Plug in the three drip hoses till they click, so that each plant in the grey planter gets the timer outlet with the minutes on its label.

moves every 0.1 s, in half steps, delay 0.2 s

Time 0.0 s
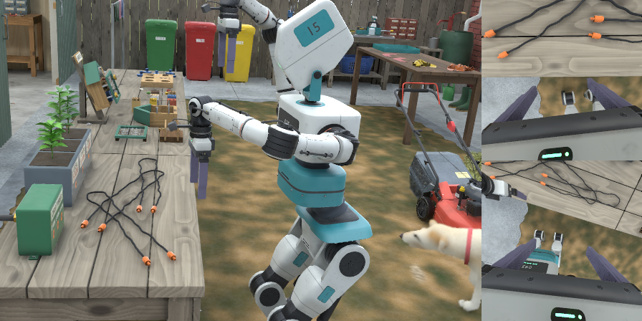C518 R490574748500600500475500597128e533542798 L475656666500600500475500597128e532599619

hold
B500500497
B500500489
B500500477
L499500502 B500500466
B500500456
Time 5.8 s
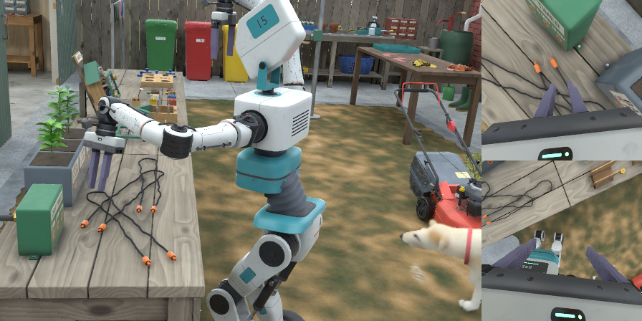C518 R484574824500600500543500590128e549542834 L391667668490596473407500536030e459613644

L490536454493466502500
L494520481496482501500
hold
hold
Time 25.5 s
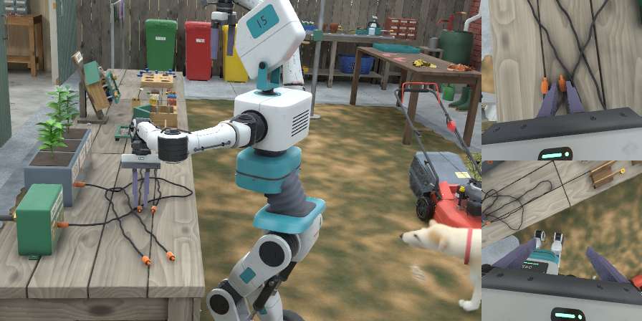C518 R484574824500600500543500590128e549542834 L427685691504594466401500486023e457616647

L502514501
L500514500
L501510498
L501512498501500498478
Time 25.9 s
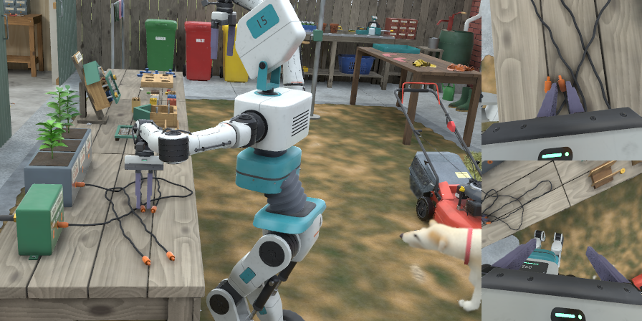C518 R484574824500600500543500590128e549542834 L428686691504594466401499486022e457616646

hold
hold
hold
hold
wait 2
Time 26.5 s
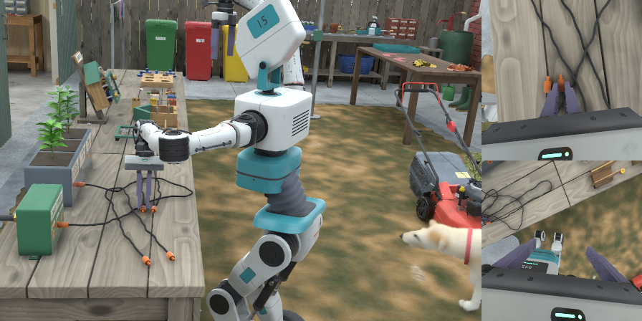C518 R484574825500600500543500590128e549542834 L428686692504594466401499486015e457617647

hold
L501498498
L503490499
L511488499
L518494502
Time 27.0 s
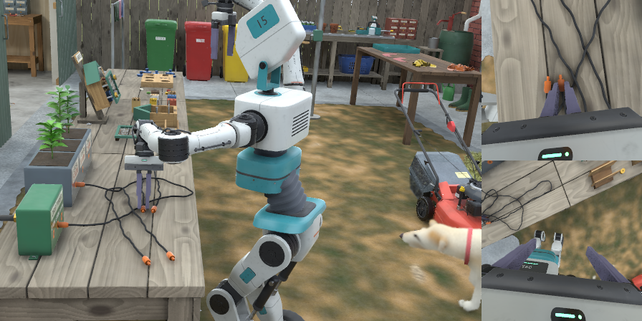C518 R484574824500600500543500590128e549542834 L428686691505594466401500486015e457617647

L520498505
L518502504
L510508501
L504514499500500500510
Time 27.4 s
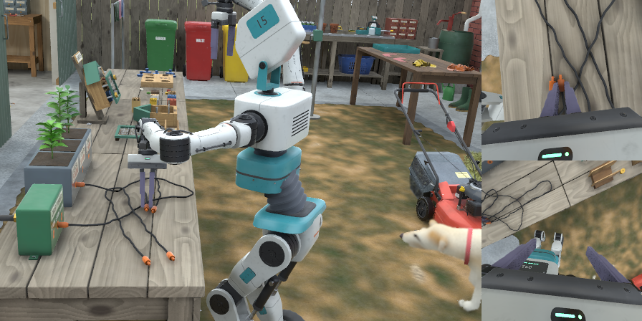C518 R484574824500600500543500590128e549542834 L432684692504594466401500486015e458616645

L504514499501500498507
hold
hold
hold
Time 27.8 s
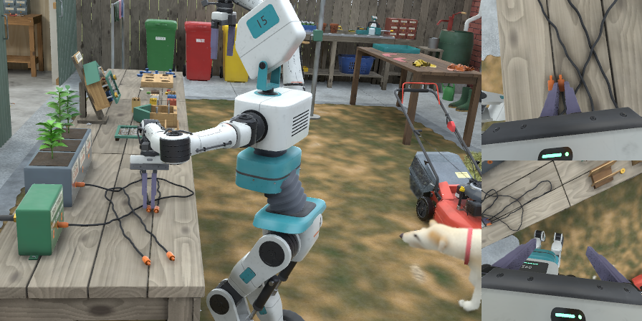C518 R484574824500600500543500590128e549542834 L433686692505594466401500486022e458617645

L498504499
L498508499500500500479
hold
hold
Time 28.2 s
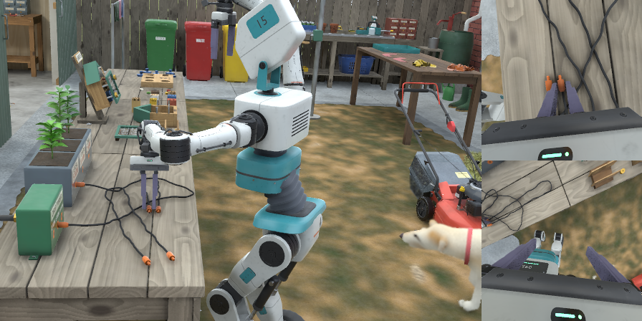C518 R484574824500600500543500590128e549542834 L433687692505594466401500486015e458617645

hold
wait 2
L499486504502502501500
L495466509502508501500
L481444530500524500500
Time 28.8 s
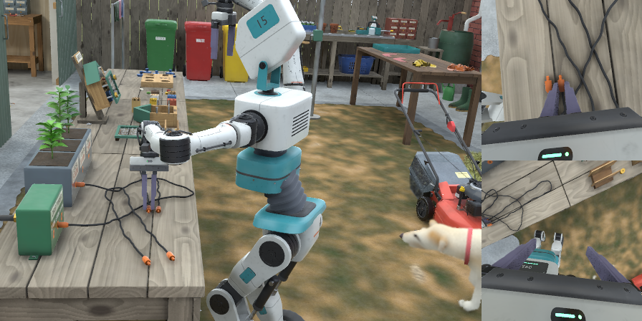C518 R484574824500600500543500590128e549542834 L433686692505594466401500486015e458617645

L469434553498542499500e456478542
L456446572500550500500e446474558
L450464584500552500500e444478563
Re500504494 L444478589500554500500e449480569
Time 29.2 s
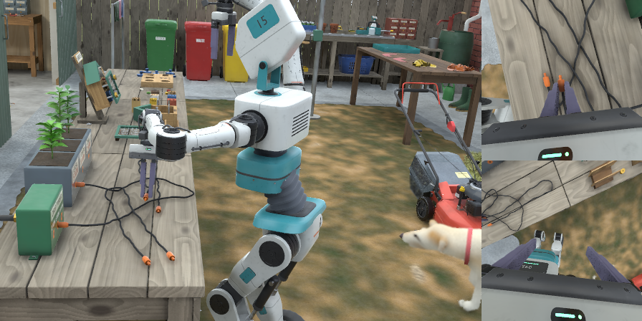C518 R484574824500600500543500590128e550542834 L427674700497594466400500509015e450613653

L443486592502556501500
L441494592501554503500
L438498588501554503500
L434504587502554501500
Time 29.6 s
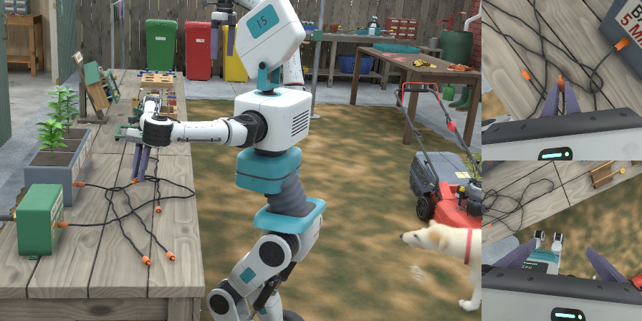C518 R484574824500600500543500590128e549542833 L415670720484594470413500549015e439609669

L431508584502554501500e479498550
L426510578502554501500e484494547
L420514572502556501500
L414518559501556503500
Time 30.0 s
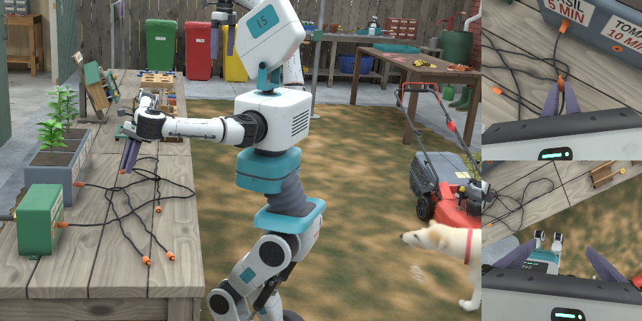C518 R484574824500600500543500590128e550542833 L401671739474594479439501580015e434608681

L413524544501552503500
L426522523502544501500
L449516508502536501500
L475508500501520503500
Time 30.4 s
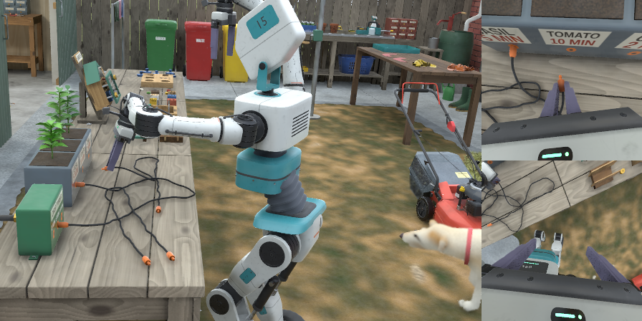C518 R484574824500600500543500590128e549543833 L382675751468594491476501597015e432611687

L492502497
hold
hold
hold
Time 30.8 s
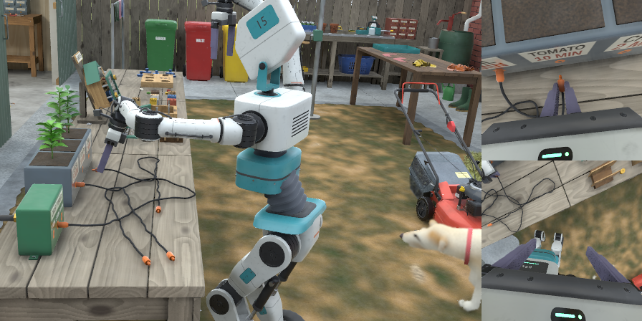C518 R484574824500600500543500590128e549543833 L377676751466594496488500599015e432612686

hold
hold
L502500501
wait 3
L478500501501500504500
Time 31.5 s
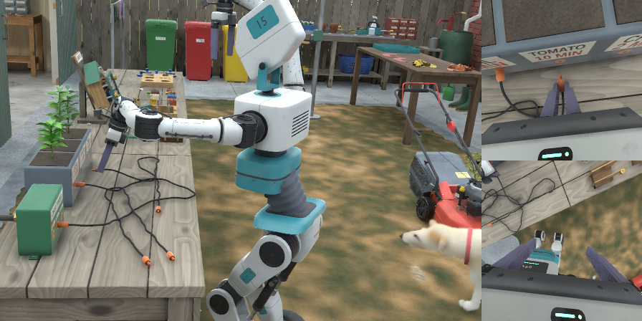C518 R484574824500600500543500590128e549543833 L378676751466594496488500599015e432612686

L461500503499500508500
L461500501e497494514
L471500498499500504500
L478498497
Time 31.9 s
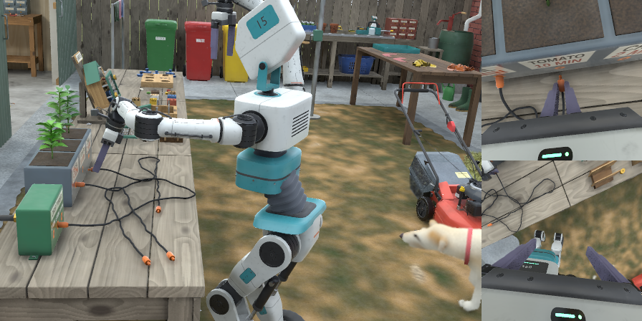C518 R484574824500600500543500590128e549542833 L371676752463593496488500599015e432612689

L480500497
L479500499501500503500
L476502496501500504500
L470504494500500506500
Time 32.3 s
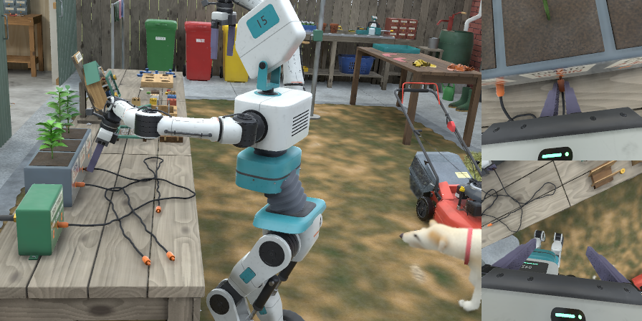C518 R484574824500600500543500590128e550542833 L367676751462592495488500599015e432612690

L464506494499500510500
L464506494499500510500
L460506494501500511500
L458506494
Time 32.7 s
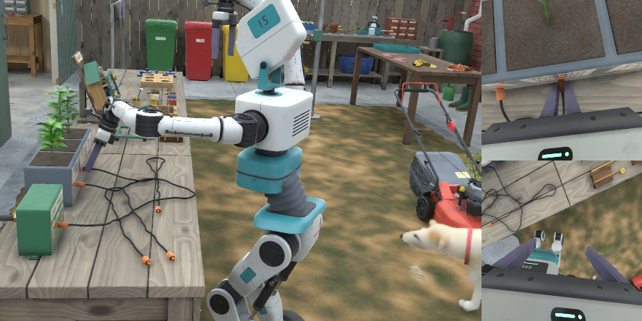C518 R485573824500600500543500590128e550542833 L366676751460592495489501599015e432612691

L462506493
L482502496501500503500
L503500499503500497500
L506498500501500496500
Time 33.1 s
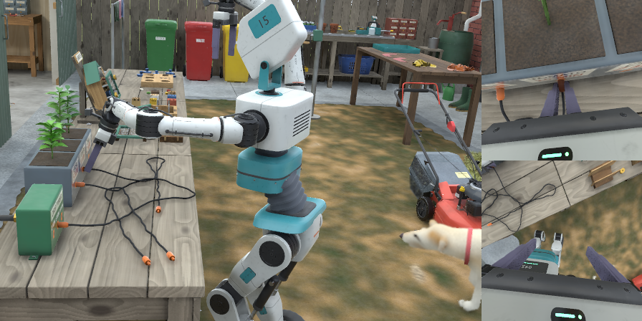C518 R485574824500600500543500590128e550542833 L366676751461592495488501599015e431613691

hold
hold
hold
L504500499501500498516
